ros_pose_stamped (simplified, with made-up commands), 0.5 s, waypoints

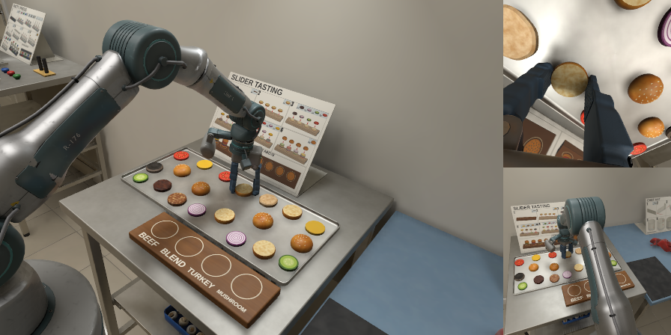R 575 -348 17, -1 9 -100, 0 100 9, 54. Base. Camera -321 -434 648, 85 4 -52, 8 -99 6
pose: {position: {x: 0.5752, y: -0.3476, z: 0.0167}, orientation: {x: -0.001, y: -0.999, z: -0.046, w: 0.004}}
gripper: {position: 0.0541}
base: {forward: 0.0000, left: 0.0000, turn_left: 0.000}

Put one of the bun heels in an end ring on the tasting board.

pose: {position: {x: 0.5743, y: -0.3456, z: 0.0257}, orientation: {x: 0.000, y: -0.999, z: -0.054, w: 0.005}}
gripper: {position: 0.0480}
base: {forward: 0.0002, left: 0.0002, turn_left: 0.000}
